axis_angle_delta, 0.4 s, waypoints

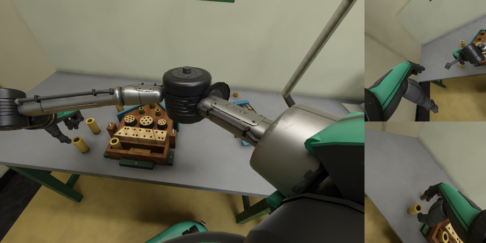R 532 133 114, -1 0 -100, 97 -24 -1, 42, tips 15 20 124, 24 77 125, 6 76 125, -10 40 65, -21 39 59. L 410 331 396, 0 0 -100, -99 16 0, 96, tips 15 12 123, 21 -106 124, 4 -106 125, -13 -107 122, -28 -104 102. Base. Head -28 43. Camera 114 -38 506, 58 -34 -74, -46 -88 4

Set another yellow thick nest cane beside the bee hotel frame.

right position: 0.0 0.0 -0.4; rotation: 0.06 -0.86 -0.50 0.1; gripper: 4.3; thumb: 0.0 -0.2 0.0; index: 0.0 -0.1 0.0; middle: 0.0 0.0 0.1; ring: 0.0 0.0 0.1; little: 0.0 0.0 0.1
left position: 0.0 0.0 0.0
base: 0.0 0.0 0.0
